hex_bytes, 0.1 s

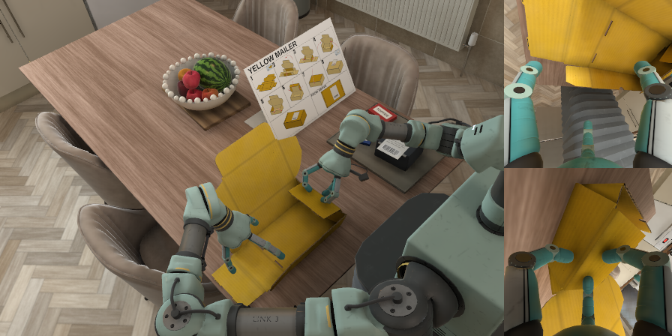R 101 1043 782, -48 77 -42, -57 -64 -51, 47, tips 0 -31 133, 27 15 133, -27 16 133. L -83 982 579, 42 91 1, -2 -1 100, 142, tips 0 81 147, 70 -40 147, -70 -40 147. Base. Camera 1127, -7 75 66, 100 9 0

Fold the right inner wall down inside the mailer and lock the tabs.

800800800800800800A648008008008008008008008008007BF83E86684681F86322E8008168027F2807800800800800800800800
